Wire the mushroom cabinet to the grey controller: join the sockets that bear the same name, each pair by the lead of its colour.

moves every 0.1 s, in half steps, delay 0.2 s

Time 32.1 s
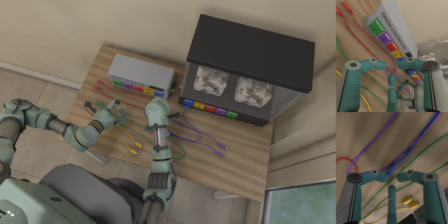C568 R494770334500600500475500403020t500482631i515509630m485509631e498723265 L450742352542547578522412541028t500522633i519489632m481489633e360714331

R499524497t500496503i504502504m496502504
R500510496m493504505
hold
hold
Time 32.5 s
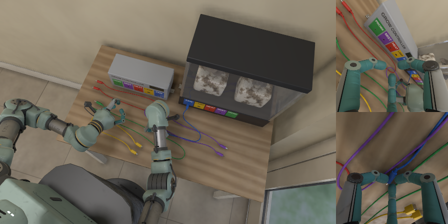C568 R494775334500600500475500403020t500482631i516509632m485509632e498723264 L450742352542547578522412541028t500522633i519489632m481489633e360714331

Rt500498502
Rt500503502i496498500m503498501
Rt500504501m504498500
Rt500504501i495497500m504497500
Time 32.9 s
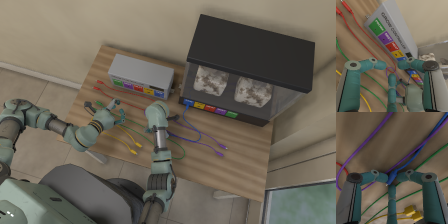C568 R494775334500600500475500403021t500482632i516509633m484509633e498723264 L450742352542547578522412541028t500522633i519489632m481489633e360714331

Rt500499500i495497500m505497500
Ri500500499
Rt500502499i497498498m503499498
Rt500506498i494496495m506497495
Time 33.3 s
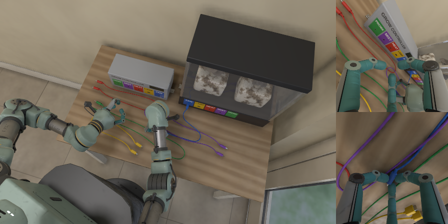C568 R494774334500600501475501403014t500483632i512507633m488507633e499723264 L450742352542547578522412541028t500522633i519489632m481489633e360714331

Rt500509496i490494493m509495492
Rt500509495i491494493m509494493
Ri492494494
hold
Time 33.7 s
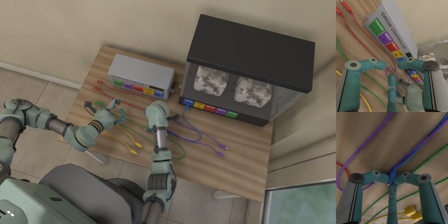C568 R494775335500600501475501403008t500485631i508507631m492507631e499723264 L450742352542547578522412541028t500522633i519489632m481489633e360714331

hold
Rt500508496
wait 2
R500494496
R500490496
R500482496
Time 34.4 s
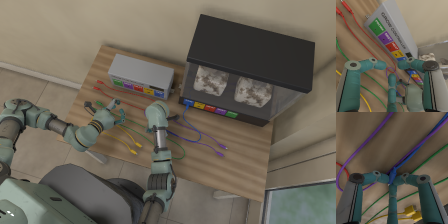C568 R494775334500600500475500403008t500485631i507507631m492507631e499723264 L450742352542547578522412541028t500522633i519489632m481489633e360714331

R501474496
R501468498
R501468498
R499474497
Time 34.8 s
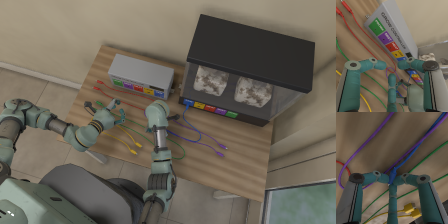C568 R494772334500600500475500403008t500485631i507507631m492507631e499723264 L450742352542547578522412541028t500522633i519489632m481489633e360714331

R500480496
hold
hold
hold
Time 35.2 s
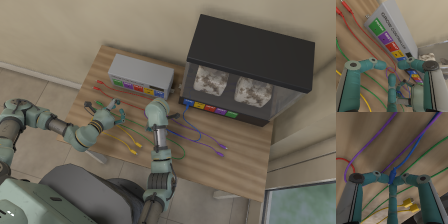C568 R494769334500600500475500403008t500485631i507507631m492507631e498723265 L450742352542547578522412541028t500522633i519489632m481489633e360714331

hold
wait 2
R501478498 Lt500499500i499501500m501501500
R501460498502502501500 Lt500496498i496503498m505503498
R503440499503512510500 Lt500499500i499501500m501501500
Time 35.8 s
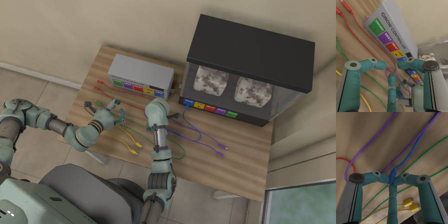C568 R494768334500600500475500403008t500485631i507507631m492507631e498722265 L450742352542547578522412541027t500522633i518489632m481489633e360714331

R505436498505528521500e526484505 Lt500496499i496503498m504503498
R509444499507548537500e538488495 Lt500499501i499501501m501501501
R513454500509564550500 L502496494501498498500t500499499i497502499m503502499
R515462501509576561500 L511498487499498491500t500501500i501499501m499499501
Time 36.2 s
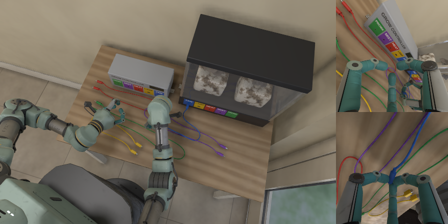C568 R494759335491600503463500407007t500485632i507507631m492507631e501721265 L450742352542547578522412541019t500518632i515491631m485492631e360714331

R516464502507582567500 L521500474496498482500t500500501i501499501m499499501
R516464502500584573500 L538502457493496467500t500500501m499499501
R516464502494580579500 L553502439492494452500
R515464501488576583500e514516473 L571504420492494437500e546568451
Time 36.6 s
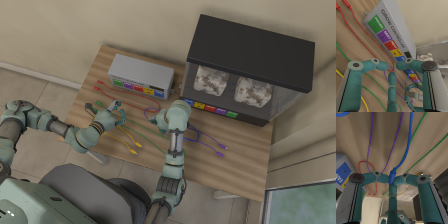C568 R496753336461590518429483432007t500485632i507507631m493507630e507723259 L453743349545544578514411543020t500518633i516491632m484491632e362717329

R516466502483570585500e508516478 L583506405490492426500e556578438
R514466503475564589500 L590506397490492419500e567582425
R514468503470556591500 L593500394488492419500e575582415
R513468505465548592500 L597480402491494433500e588570420
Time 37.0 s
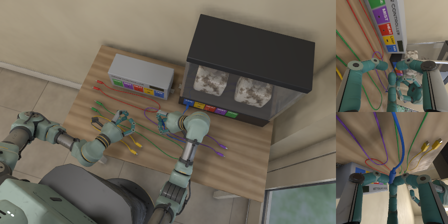C568 R497747337433566534426442467007t500485632i507507631m493507630e509727255 L466743335556529578477415548020t500518633i516491632m484491632e370729319

R513470505465540587500t500509496i493493493m506493495 L596458416493496450500e597552434
R509474504469530578500 L590450453496498471500
R507478503475524566500 L581458490
R504484501481518551500 L561480519
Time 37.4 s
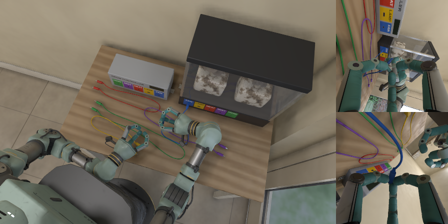C568 R499741339417535543460408497007t500485632i507507631m493507631e511727253 L482739321560514579450430551020t500518633i516491632m484491632e385739307

R502488501487512536500 L540498530
R498492499492508521500 L519504524
hold
hold
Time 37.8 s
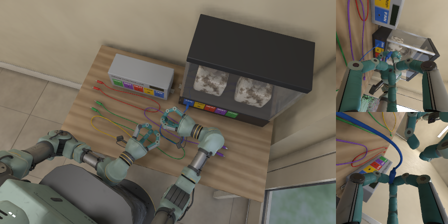C568 R500739339414518548484402508007t500485632i507508631m493507631e511728252 L491737325560513579449431551020t500518633i516491632m484491632e392738308

hold
R499496497
L498498499
hold
hold
